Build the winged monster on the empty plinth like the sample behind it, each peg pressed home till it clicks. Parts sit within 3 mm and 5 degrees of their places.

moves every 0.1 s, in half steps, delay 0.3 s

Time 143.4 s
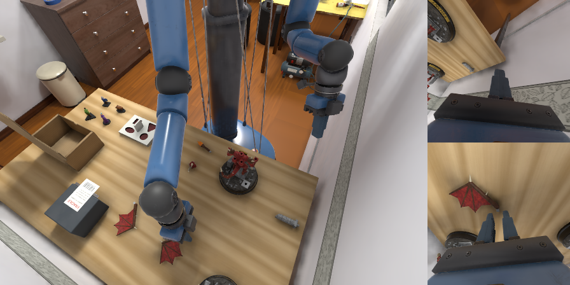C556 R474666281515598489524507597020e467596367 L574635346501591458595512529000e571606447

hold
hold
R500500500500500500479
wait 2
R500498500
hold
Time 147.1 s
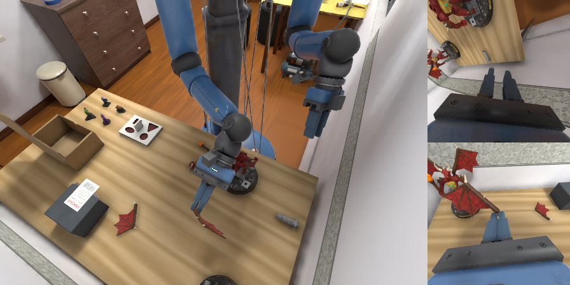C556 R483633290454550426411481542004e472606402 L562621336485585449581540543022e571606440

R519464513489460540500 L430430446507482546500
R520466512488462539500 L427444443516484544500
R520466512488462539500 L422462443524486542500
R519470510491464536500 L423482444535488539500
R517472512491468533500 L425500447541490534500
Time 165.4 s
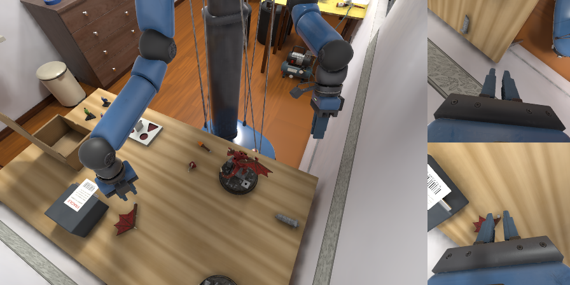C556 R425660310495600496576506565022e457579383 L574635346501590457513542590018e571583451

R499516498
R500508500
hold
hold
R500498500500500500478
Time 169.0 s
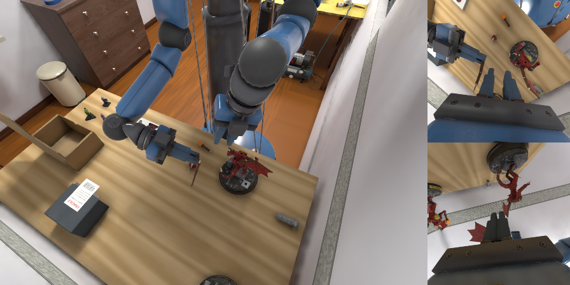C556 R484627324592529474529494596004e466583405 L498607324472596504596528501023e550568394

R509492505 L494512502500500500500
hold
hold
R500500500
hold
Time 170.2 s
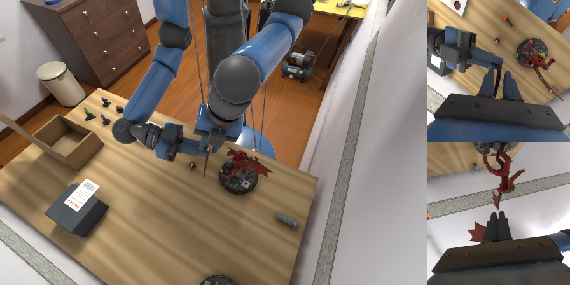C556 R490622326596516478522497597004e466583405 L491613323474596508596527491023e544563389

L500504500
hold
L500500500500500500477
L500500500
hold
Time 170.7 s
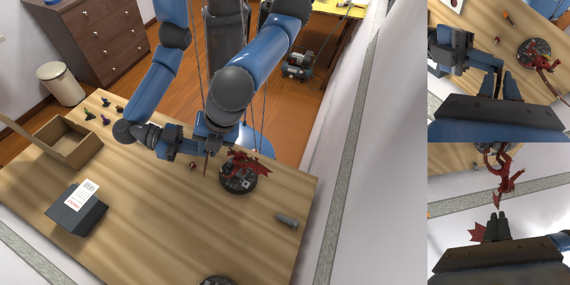C556 R490622326596515478522497597004e466583405 L490617323474596507596526491023e543563389

hold
hold
hold
hold
hold
hold
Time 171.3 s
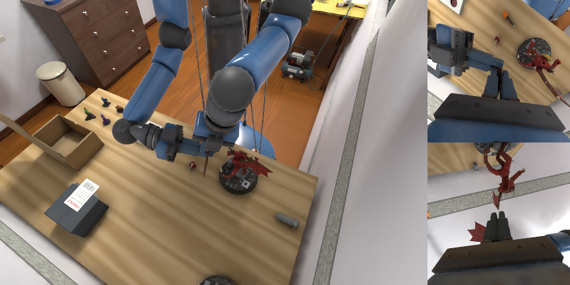C556 R490622326596515478522497597004e466583405 L490617323474596507596526491011e543563389

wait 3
R500498500500500500518
hold
hold
R501500502
hold
hold
R491498502
R474496506
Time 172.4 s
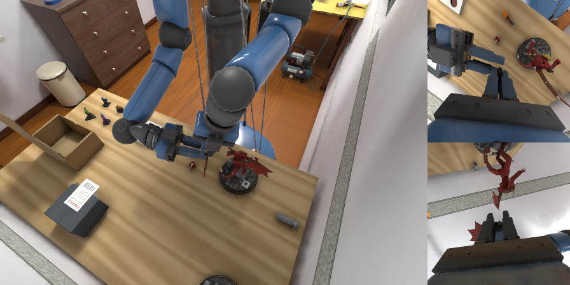C556 R490622326596515478522497597022e466583405 L490617323474596507596526491011e543563389

R462494508501498502500
R461492506503494500500
R464494501509496508500 L501500502500506500500
R469500494518506519500 L504500502500514500500
R469502487526516528500 L508502504497526500500
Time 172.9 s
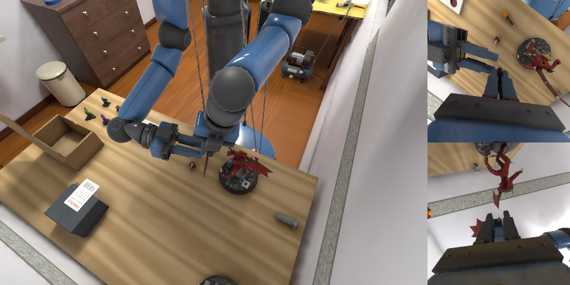C556 R484621327597516480521497598022e465583403 L490617323474596507596526491011e543563389

R468502483532522533500 L512504505497536500500
R467500478535526536500 L515504506497546500500
R466500474534530534500 L516504507497554500500
R464502472533534530500 L516506507496556498500
R461502472531538529500 L517506504496558498500
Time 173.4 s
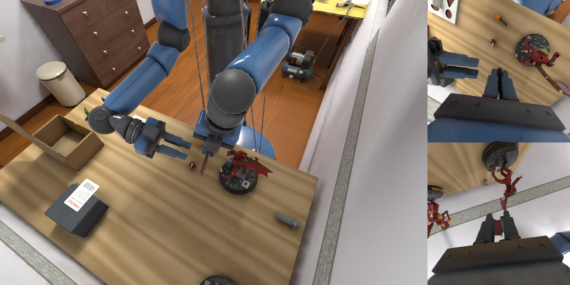C556 R476621325589538476532483593022e466583405 L491618324476597511593526473011e543562388

R461498472529540528500 L518506506496558498500
R462496469526544525500 L519508507497558500500
R463496468523546522500 L518506506496560501500
R462496469521548522500 L519506505494560499500
R462494469517552520500 L517508504496558498500
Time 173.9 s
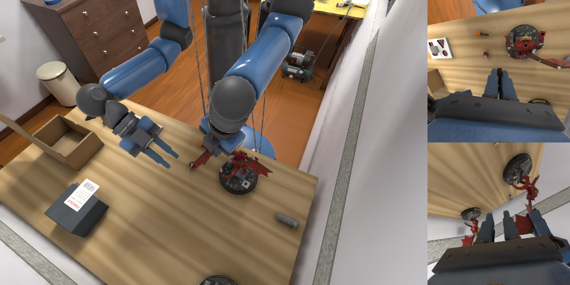C556 R466622317564570467567472569022e467583407 L496620325485597518566523429011e543560385

R460494471512554518500 L517508504496558498500
R459494469508554516500 L517506504497558500500
R459492469506554516500 L519510505497558500500
R463492471503552513500 L517510502496556498500
R464490472499548511500 L514508501496552498500
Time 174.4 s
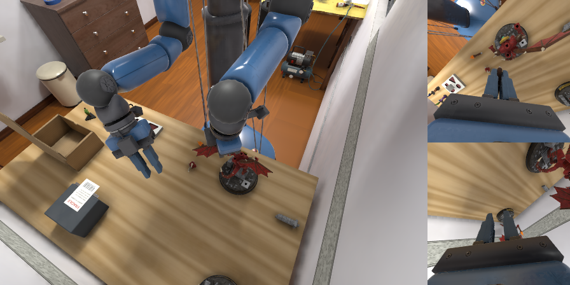C556 R455620309530586459594479525022e467583406 L501622327496598520518520404011e541559385

R470492476498542510500 L513508503497544500500
R473494480496536508500 L510512502498534501500
R480494485497526505500 L507516502498522501500
R487496490497518503500 L505520503497510500500
R493498495497510503500 L504516502
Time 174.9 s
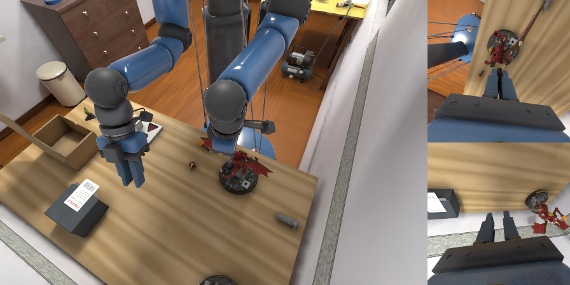C556 R445618301499589454597490479022e466583403 L505625327506598516469517406011e541560387

R499498498498504501500 L500508500500500500500
hold
R500500500
L500498500
hold
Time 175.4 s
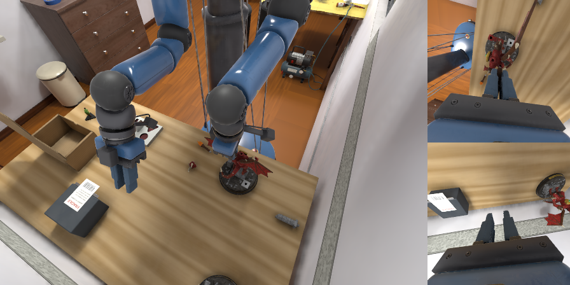C556 R442617298489587453593493464022e466583402 L506629328508599514460516410011e542561388

hold
L500504500501500502500
L498508501501502504500
L498508501
L501506502
L501508502
L500510500
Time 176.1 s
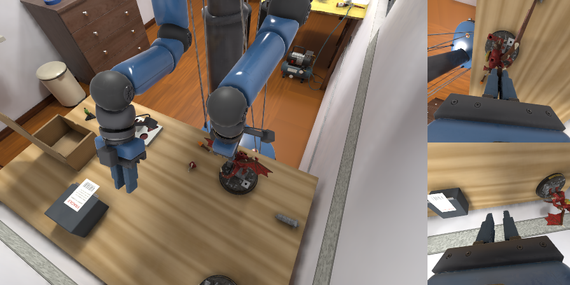C556 R442617298489587453593492464022e466583402 L506630328506599515459516410011e542561388

hold
hold
hold
L500504500
L500508500
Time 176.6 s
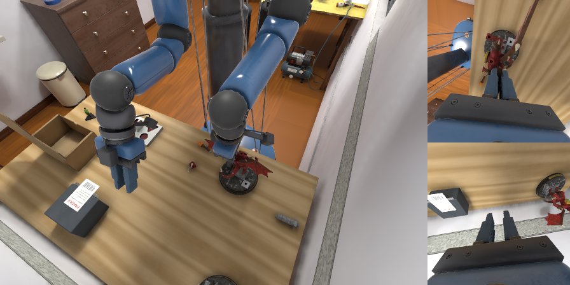C556 R442617298489587453593492464022e466583402 L506632328506599515459516410011e542561388

L500510500
L500512500
L500516500500500503500
L500520500
hold
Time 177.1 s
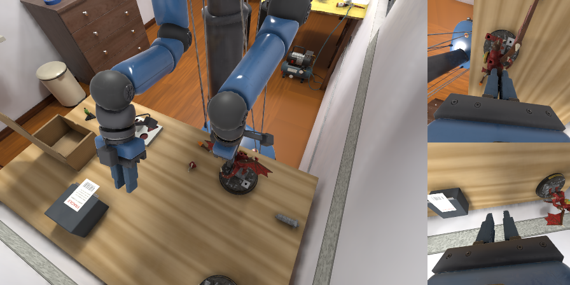C556 R442617298489587453593492464022e466583402 L506633328506599515459516410011e542561387

hold
hold
L500510500
L500502500500500500510
L500500500500500500509
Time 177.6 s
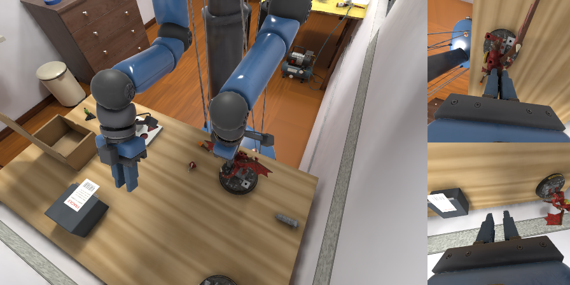C556 R442617299489587452593492464022e466583402 L506633328505599515459515410011e542560387

hold
hold
R501496504500500500497 L500496503
R507486512501498502500 L499480498
R516476523503496503500 L499462493
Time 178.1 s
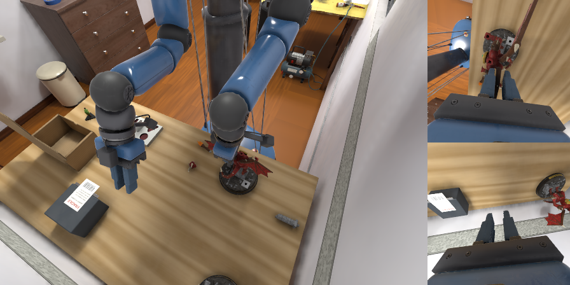C556 R442618298489587453593492464022e466583402 L506633327505599515459515410020e542561388

R529472538505494503500 L500442482497500505500
R542472551507492505500 L505426472492500512500
R553480568508490506500 L517414460487502519500
R562488578508490506500 L526408453482504525500
R566496583508488506500 L537406459476504528500
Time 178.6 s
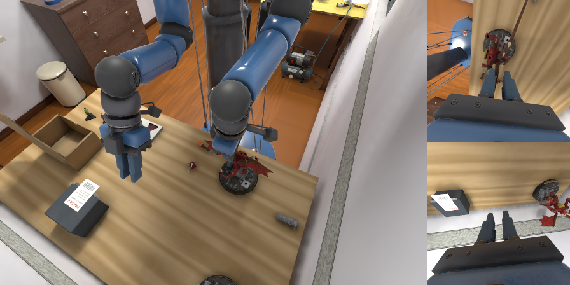C556 R448612306488589455595496468019e468583408 L506621324500599511458510410020e544562388

R566502583508488506500 L545416476472504529500
R563516580508488506500 L551456518473500527500
R558534574508488506500 L552500556478498526500
R545560561508488506500 L544534581485494520500
R533582546508488506500 L533552590493492514500
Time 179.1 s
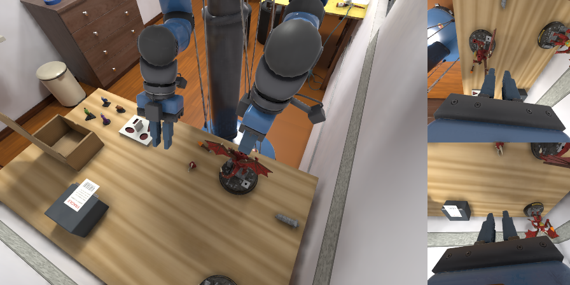C556 R463611326487591460597504478019e468582424 L515599316478597491456482412020e553567390

R521596529509488505500 L530558589498490510500
R512600518509490505500 L535558586498486507500
R509596511508490506500 L546556581498482504500
R508586509507490505500 L559554578498478501500
R506570508505492503500 L575550568499474498500
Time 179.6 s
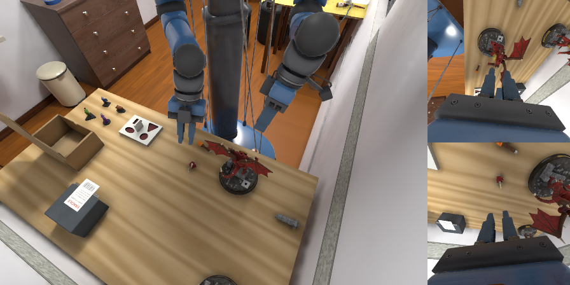C556 R473631339485593466599512489019e461579436 L526610338465591479467467412020e566581420

R504554507505494503500 L587548555498470491500
R501538502 L595548543499466486500
R499526496500498500500 L599546535497466484500
R497512497 L595540530499470483500
L587534529499472483500
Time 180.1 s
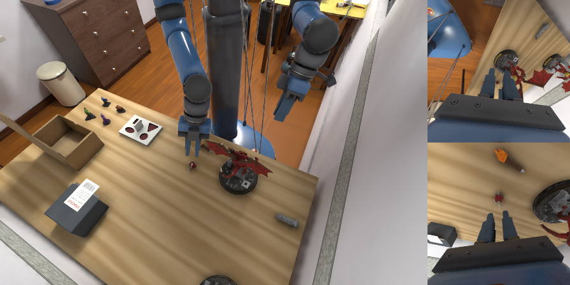C556 R475651341483594470599517497019e460580434 L546624357473592470488466407020e573583450

L574528527499476483500
L559522527499482486500
L541514521500488490500
L527508514501492494500
L512504505500496497500
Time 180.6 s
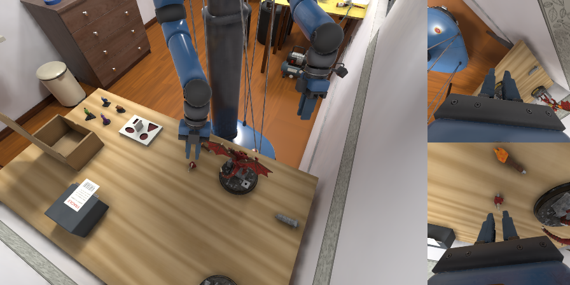C556 R474653341484594469599516498019e460580433 L569634365495593464507465407020e572580465

hold
hold
hold
hold
R498518491
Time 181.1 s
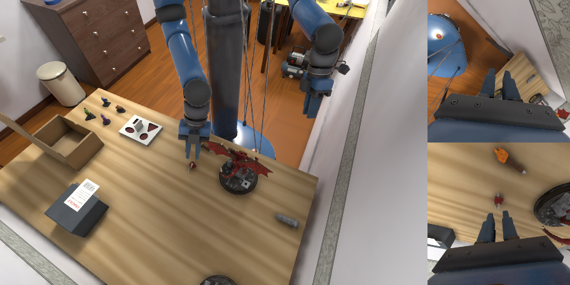C556 R474653341484594470599516498019e460580433 L573635368501593464511464407020e570579469

R494536484
R495542481 L502500499
R494538484
R494528489
R498516494
R499506498
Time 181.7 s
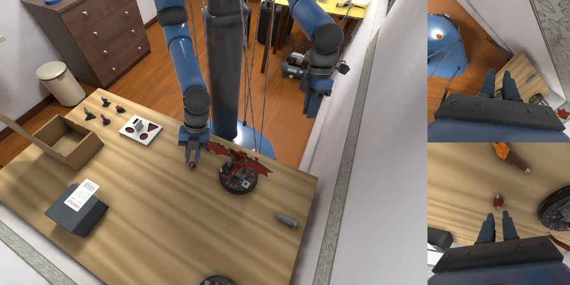C556 R474660338484594470599516498019e462581429 L573635368501593464511464407020e570579469

hold
hold
R500500500500500500480
hold
hold
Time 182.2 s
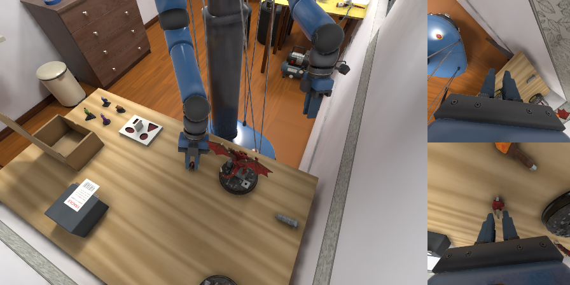C556 R473664336484594469599516498019e463582427 L574635368501593464511464407020e570579469

hold
hold
hold
hold
hold
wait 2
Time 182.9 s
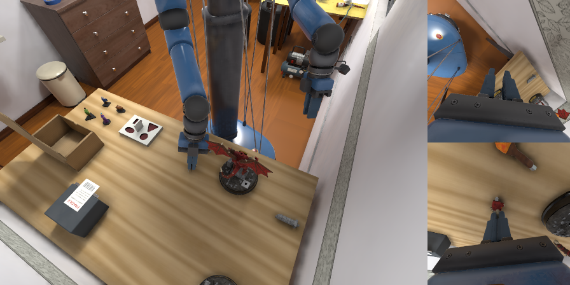C556 R473664336484594470599516498004e463582427 L574635367501593464511464407020e570579469

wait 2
R503480503503500500500 L497500497499492506497
R505458506 L495500494497484513500
R516438513498502494500 L494500492495476522500
R528424521493502485500 L492498491495470528500
R538412531491500479500 L493498488494464534500
R547406539488496476500 L490498485493460539500
R554402543490494475500 L490498485495460541500
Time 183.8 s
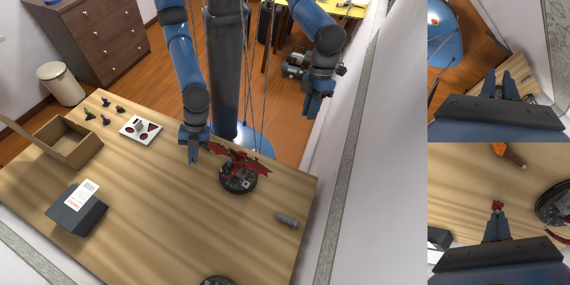C556 R475654338486594469599513497004e462581430 L572636366494592461528464411017e569579468

R558402542492492475500 L490498485498460541500
R565404535494488474500 L489498483498460541500
R574414524497486474500 L490498482499460543500
R589442494500486474500 L492498484500460544500
R602472463502486477500 L492498484500460544500
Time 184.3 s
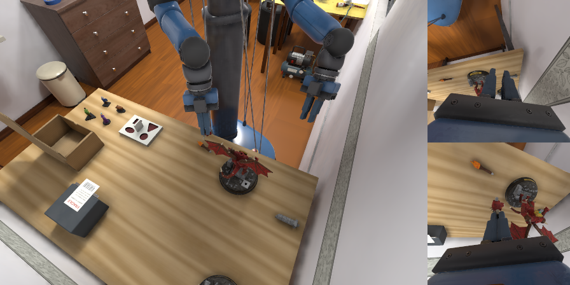C556 R489628349509592461600491501004e453575445 L570635362477585452569480431017e565579468

R602500441507490481500 L492498484500462544500
R599518431514496483500 L493498482502464543500
R595524429518498485500 L493498482503464544500
R592522429520498489500 L492496484503464547500
R590522433522498492500 L490496485503466547500
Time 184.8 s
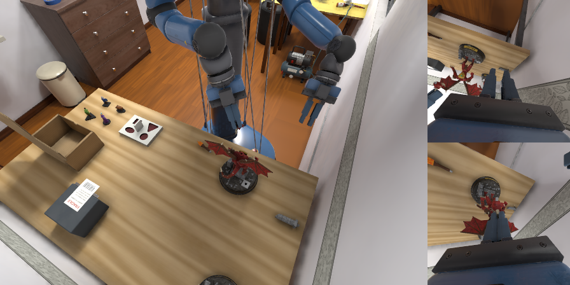C556 R517619340532589467595469511004e457581427 L567634357464571440592518466017e562579466

R589522435525498492500 L493496485505468547500
R581522438527498495500 L493496485505468547500
R573520444527498498500 L493496485507468549500
R561514455526498500500 L493498485507470549500
R547510466523500502500 L494496484507472549500
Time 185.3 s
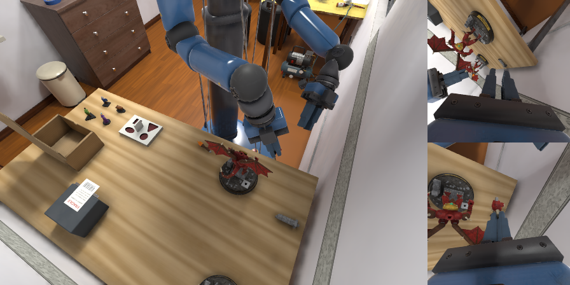C556 R541626322539591488592461504004e476582396 L565633352456556429580559497017e561579465

R532508476517500502500 L493496485510472549500
R520506486511500501500 L493496485510474549500
R509502495 L493496485509476552500
R502500499501500502500 L496496485509476552500
R500498500 L494496487511476551500
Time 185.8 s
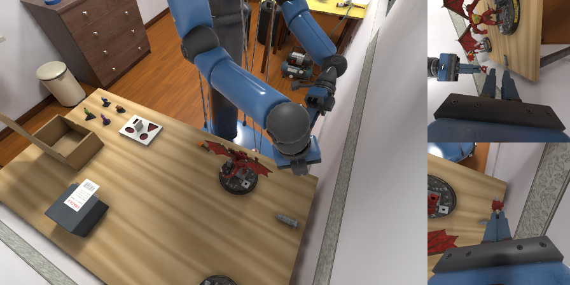C556 R553629313539592505592461498004e487576379 L563633348454542422547586519017e561580464

R500498500 L493496485512476552500
L494498484512478552500
L496498485512480552500
L496496485512480552500
L496496485512482552500
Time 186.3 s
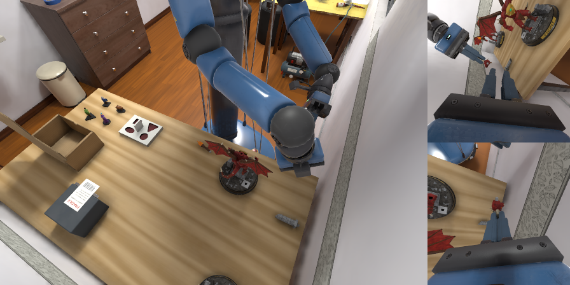C556 R554629313538592507593462497004e489575376 L562632344456527415494594533017e563580462

L496498485513482554500
L496500485515482553500
L496500485515484553500
L497498484513484554500
L496498485513486554500
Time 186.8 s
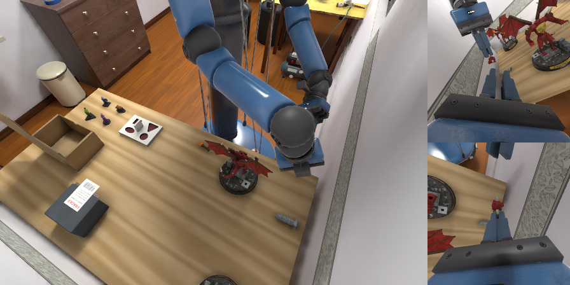C556 R554629313538592507593462497004e489575376 L560632339461517409439569539017e566581459

L496498485513486554500
L497500487514486551500
L497500487513488544500
L497500487511492535500
L496500485507494528500
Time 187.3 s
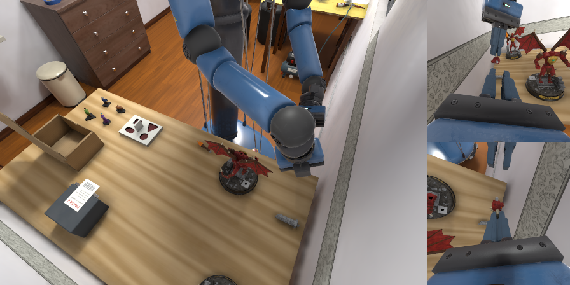C556 R554629313538592507593462497004e489575376 L560632336467511406411529535017e568582457

L493500482504498517500
L492502481
hold
L499500496
hold
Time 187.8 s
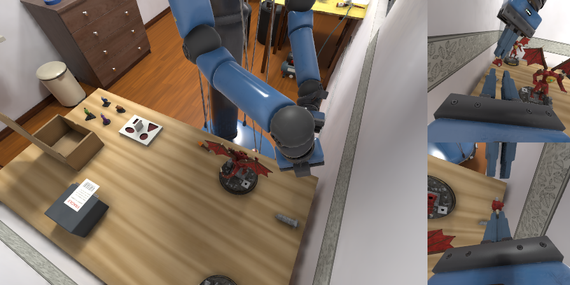C556 R554629313538592507593462497004e489575376 L558632331469509405405502531017e570582453

hold
hold
hold
L494502487
L490504472500498500500
L489504468
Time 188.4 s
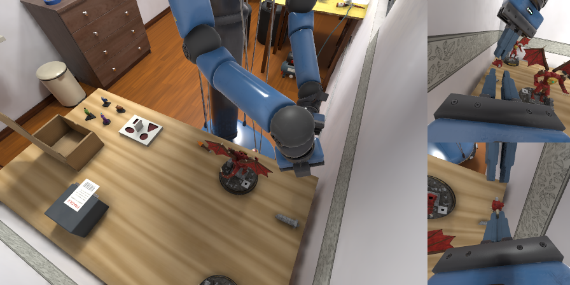C556 R554629313538592507593462497004e489575376 L558632330469509405405502531017e570583452

L490504472500498500500
L493502479
L495500488
L498498494
hold
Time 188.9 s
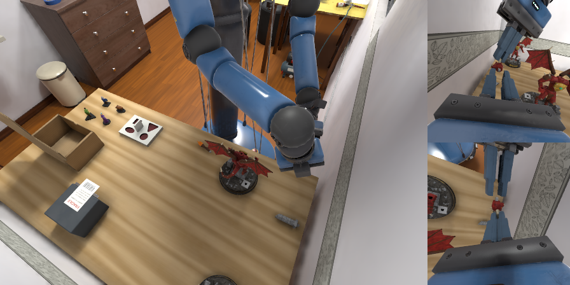C556 R554629313538592507593462497004e489575376 L556633323471509405405502530017e571583446

hold
L500500500500500500483
hold
hold
hold
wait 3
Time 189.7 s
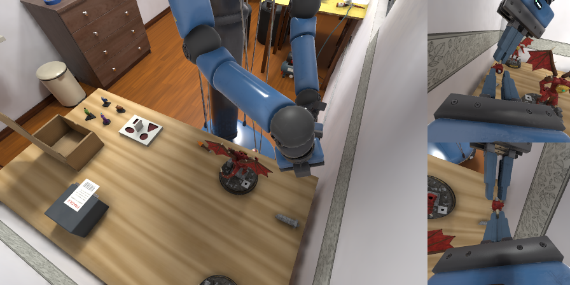C556 R554629313538592507593462497004e489575376 L555633322471509405404502530010e571583445

hold
hold
hold
hold
hold
R500500500500500500518
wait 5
R497490500
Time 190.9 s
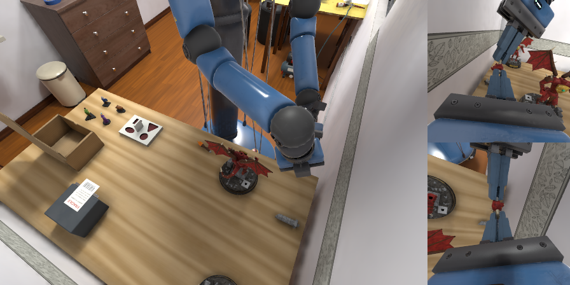C556 R554629313538592507593462497014e489575376 L555633322471509405404502530004e571583445

R489474499
R484464500
R483464498
R478460502505504493525 L497496503497502497500
R471450509510512481500 L494490502491504489500
